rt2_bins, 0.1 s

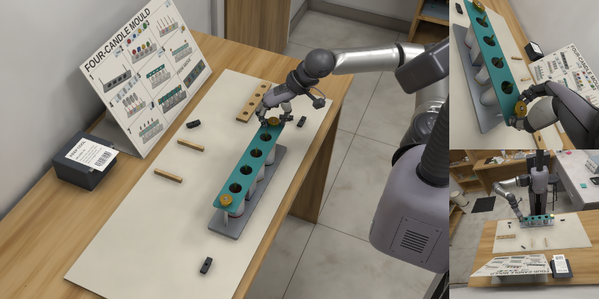R 437 -221 123, -1 -1 -100, 91 42 -1, 33, tips 12 16 105, 20 62 106, 4 62 106, -9 35 47. Base. Camera 123 739 1063, 30 -63 -72, -90 -43 0

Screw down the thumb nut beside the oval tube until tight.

0 128 128 128 128 128 168 148 128 128 128 128 128 128 128 128 128 128 128 129 128 128 128
